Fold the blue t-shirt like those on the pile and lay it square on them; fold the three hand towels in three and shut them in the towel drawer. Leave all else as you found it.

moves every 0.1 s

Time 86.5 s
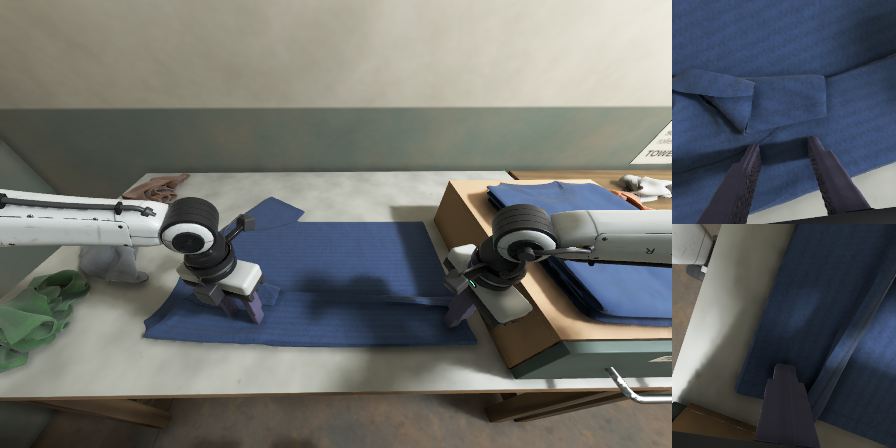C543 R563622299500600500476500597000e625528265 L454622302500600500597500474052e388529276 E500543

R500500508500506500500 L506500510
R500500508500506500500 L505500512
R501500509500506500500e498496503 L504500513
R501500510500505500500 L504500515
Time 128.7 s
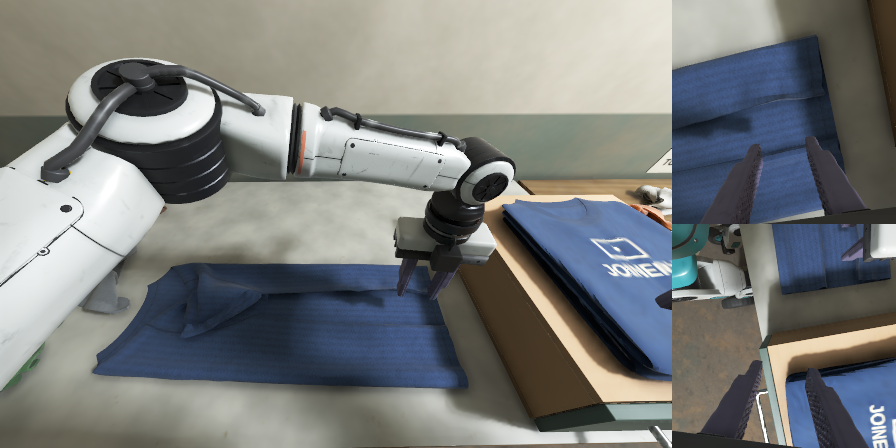C543 R585555266500600500531500595049e638523226 L541602304500600501599500488048e469520291 E500543

R500501499500501500500 L497500501 B500500493
R500501499 L497500502500499500500 B500500490
R499501498500501500500 L496500502500499500500 B500500487
R499501498500502500500 L494500502500498500500 B500500484
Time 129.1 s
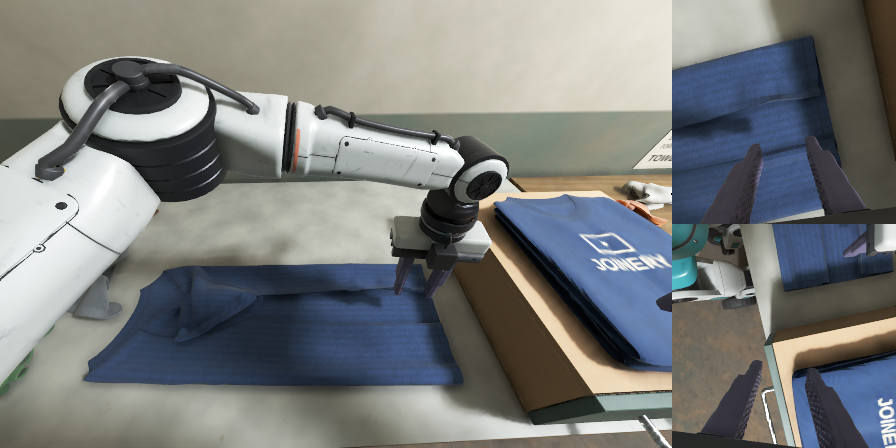C543 R584556265500600500532500595049e638523226 L540602305500600500599500490048e467519291 E500543

R499501498 L492500503500498500500 B500500482
L490500503500497500500 B500500481
R500500499500501500500 L489500504500496500500 B500500480
R500500499 L488500504499497500500 B500500479
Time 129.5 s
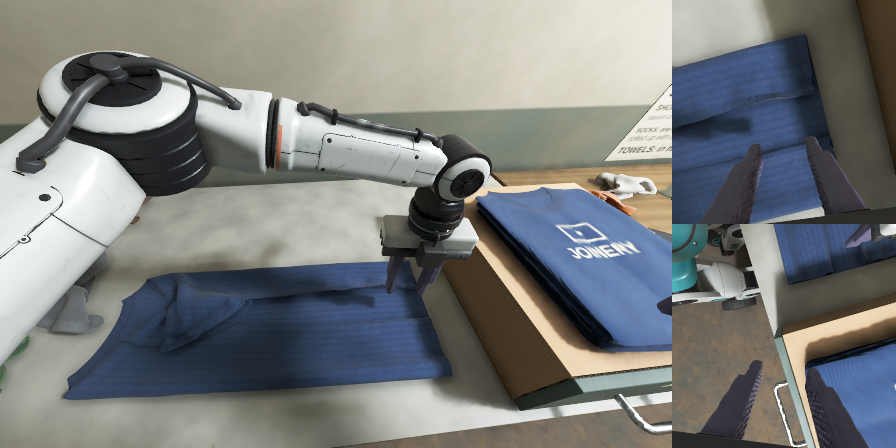C543 R584556265500600500534500594049e638524226 L536602306500600501600500495048e463519292 E500543

L487500504499497500500 B500500478
L486500504500496501500 B500500478
L486500504500496501500 B500500478
L486500504500496500500 B500500479
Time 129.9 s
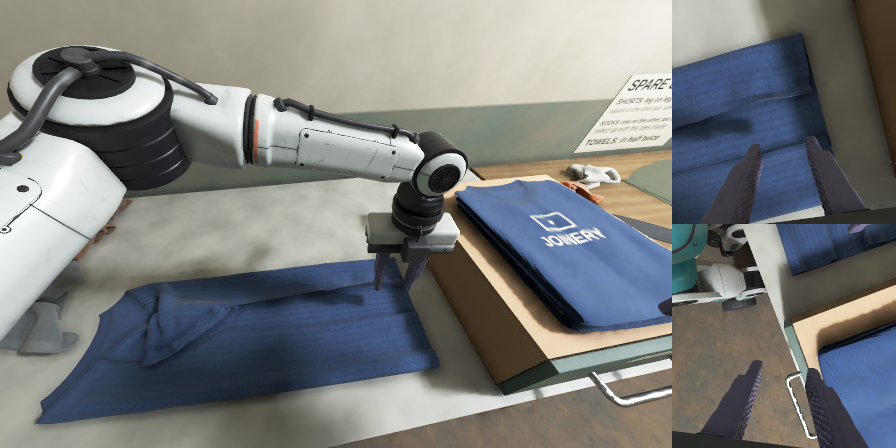C543 R584556265500600500534500594049e638524226 L530602308500600500600500500048e458518294 E500543

L486500504500496500500 B500500480
L486500504500496500500e488494500 B500500482
R500500501 L486500503500496500500 B500500484
R500499501500499499500 L487500502500496500500 B500500487
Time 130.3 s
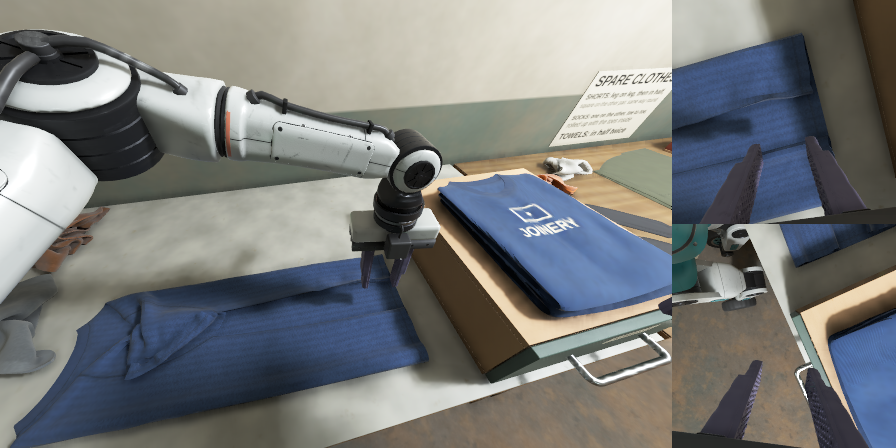C543 R584556265500600500534500594049e638524226 L523602310500600500600500506048e452516294 E500543

R501499501 L489500502500497500500 B500500489
R501499502500499500500 L491500502500498500500 B500500492
L493500502500498500500 B500500495
R500499502500499500500 L494500501500498500500
